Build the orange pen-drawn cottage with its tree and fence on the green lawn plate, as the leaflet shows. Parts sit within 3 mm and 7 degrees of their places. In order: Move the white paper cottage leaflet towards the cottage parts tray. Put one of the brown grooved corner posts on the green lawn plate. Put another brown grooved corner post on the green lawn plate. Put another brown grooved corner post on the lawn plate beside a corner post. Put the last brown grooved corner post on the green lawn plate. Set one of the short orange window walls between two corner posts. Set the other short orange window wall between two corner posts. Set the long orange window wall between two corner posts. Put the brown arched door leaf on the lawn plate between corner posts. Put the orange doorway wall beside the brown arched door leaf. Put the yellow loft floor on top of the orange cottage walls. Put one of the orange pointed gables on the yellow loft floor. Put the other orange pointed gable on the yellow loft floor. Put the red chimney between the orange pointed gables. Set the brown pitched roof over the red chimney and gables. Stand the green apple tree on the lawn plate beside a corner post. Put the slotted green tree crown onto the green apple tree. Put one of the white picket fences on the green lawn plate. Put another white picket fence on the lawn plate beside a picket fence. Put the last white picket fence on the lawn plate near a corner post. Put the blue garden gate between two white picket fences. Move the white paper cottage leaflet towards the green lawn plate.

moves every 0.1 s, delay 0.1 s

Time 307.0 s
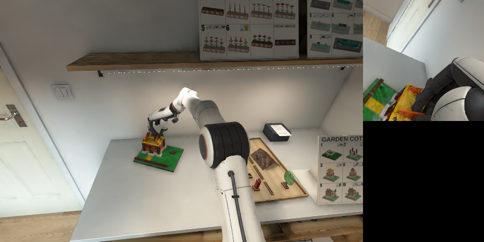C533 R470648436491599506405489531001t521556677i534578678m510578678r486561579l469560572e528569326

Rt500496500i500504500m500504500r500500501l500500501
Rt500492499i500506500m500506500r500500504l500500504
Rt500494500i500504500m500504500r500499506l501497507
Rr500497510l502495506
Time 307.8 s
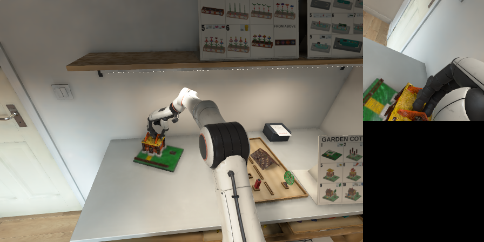C533 R470647436490599506405489531014t521549677i534584678m510584678r486558590l470556583e528569326

R501480499l500500501
R501477499r500499502
R501478499
R501486499
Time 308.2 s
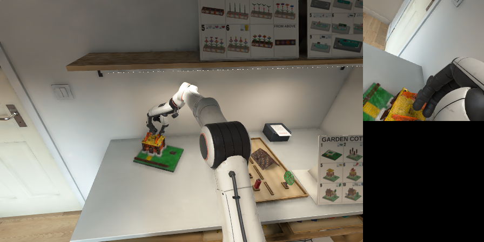C533 R470640436490599506405489531014t521549677i534584678m509584678r486558593l470555584e528568325

R501494500
R500498499
hold
hold
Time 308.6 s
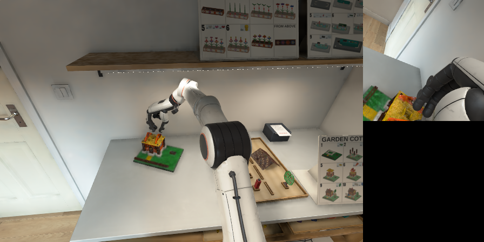C533 R470636436491599506405489531014t521549677i534584678m509584678r486557594l470555584e528568325

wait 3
Rt500495501i500506502m500498498
Rt500479503i498526505m499484484
Rt500456502i497545503m499475458
Rt501448499i494549498m500482447
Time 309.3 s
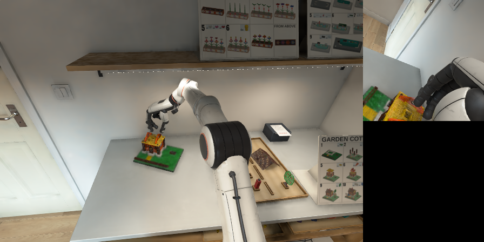C533 R470636436491599506405489531031t521535679i533602682m508573666r486557594l470555584e528568325

Rt501461496i490537493m501497450
R501499499t501477495m501502471
Ri495506497
hold
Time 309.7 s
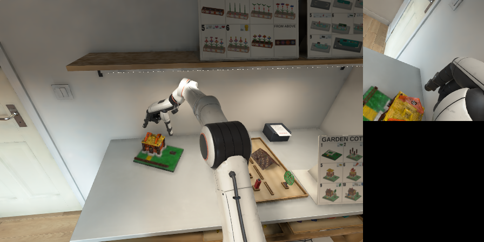C533 R470636436491599506405489531094t522487676i523643678m508562607r486557594l470555584e528568325

Ri499506498
hold
hold
hold
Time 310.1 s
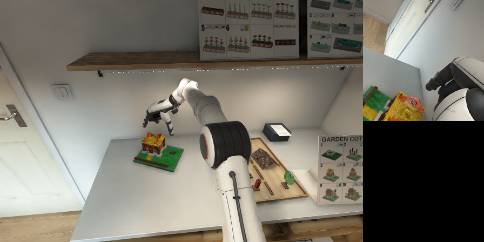C533 R470636436491599506405489531098t522484675i522646677m508562606r486557594l470555584e528568325

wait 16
R504500497500501500500t500506502i500498501
R509500495500502500500t500513502i500493501
R517500491500505500500t500516501i500488501
R524501488500508500500i500488500
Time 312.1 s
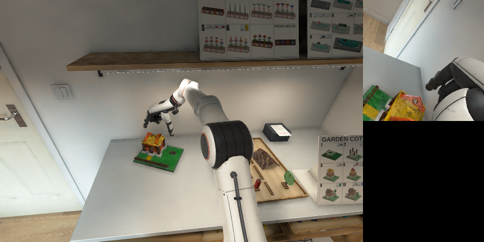C533 R473637434491599506406489533086t522494677i522640678m508562606r486557594l470555584e530564322

R530503484499511500500t499509500i499489500
R534504482498513499500t499511500i499489500
R534504482498514499500t500513500i500488500
R533503482498515499500t500511500i500489500
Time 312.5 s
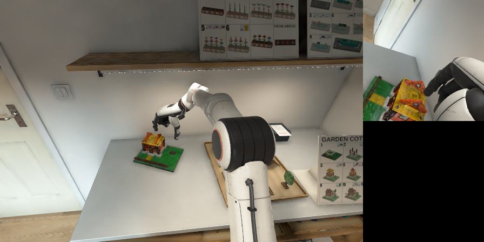C533 R486639428492600506414490550064t521508677i521625678m508562606r486557594l470555584e534555310

R531503483499515498500t500510500i500489497
R530503484499515498500t500509495i500488489
R529503484498514499500t500509489i502488482
R530503484498515499500t501509484i502489483
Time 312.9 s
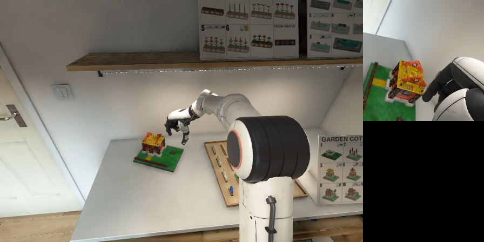C533 R499641421494600505428492569041t521522674i521607670m508562606r486557594l470555584e538548298

R529503485498515498500t500504490i502490490
R529503485498515498500t501504489i501490496
R528503485498514498500t502509493i501494499
R529503484498514498500t502512495i500496500
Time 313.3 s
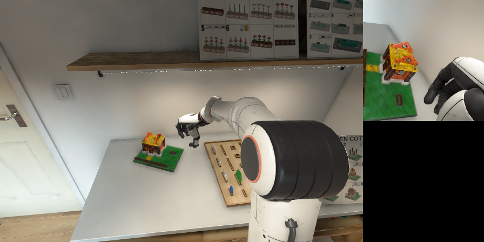C533 R511642415495600504443494582028t522529660i524596657m508561606r486557594l470555584e539545291

R529503484498515498500t499499501i500499499m500501500
R531504484498515498500t499498501i500496499m500501497r500500498l501500499
R533504483499515498500t500498499i500499500m500501500r499500500l501500500
R535504482499515498500t502507498m500500501
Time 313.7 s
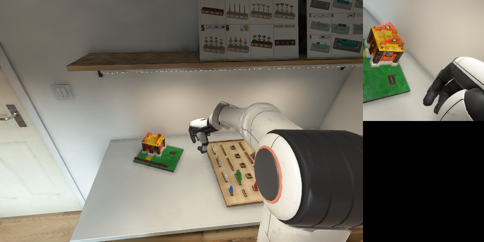C533 R526645407497600502466497594021t523534657i524592656m509562604r486557593l470555584e540542280

R537504480498514498500t501505498i500498500m500500501
R538505480498512498500t501506498i501495498m500500497r500501497l500501498
R539505480498508499500t500499500i500499500m500500501r501500500l500500501
R539505480499504499500t500502499i500498499m500500501r500500499l500500499
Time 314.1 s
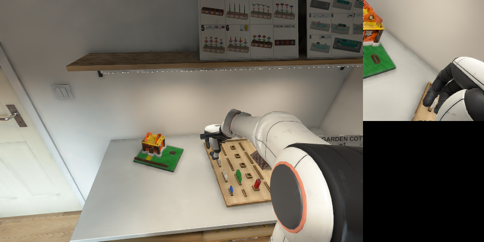C533 R540647400499600501484498599015t524540654i525590656m509562604r485557593l470556584e540541273

R539505480t500501501i499503501m500500503r500500502l500500501
R540505479r500500501
R539505480t500500501
R540506480
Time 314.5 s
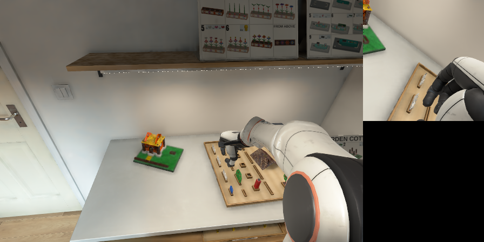C533 R557649391499600501488499599014t524542655i524592657m509561605r486557594l469556584e541540269

R539505480
R540505479
R538506480
R537506481
